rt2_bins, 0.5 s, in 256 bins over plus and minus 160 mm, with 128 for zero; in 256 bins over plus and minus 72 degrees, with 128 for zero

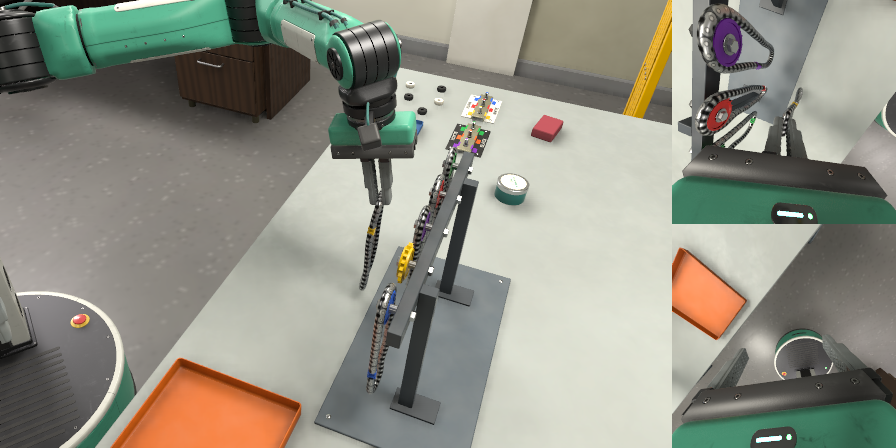R 625 84 223, 0 0 -100, 0 -100 0, 110. L 583 638 193, 15 13 -98, -67 -71 -19, 8. Camera 1124 217 704, -64 42 -64, 51 86 5

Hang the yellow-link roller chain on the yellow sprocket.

0 128 128 128 128 128 128 0 199 65 173 137 121 117 255
